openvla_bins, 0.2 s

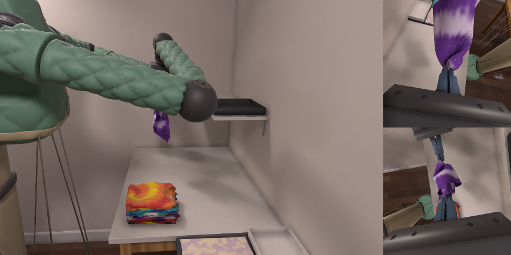R -134 -185 1272, -7 81 58, 98 -4 17, 2. L -164 -108 1455, 11 90 -41, -99 6 -12, 2. Base. Camera 1472, 2 -96 -27

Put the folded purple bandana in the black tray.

126 129 128 118 128 126 0 127 137 124 125 122 131 0 128 128 128
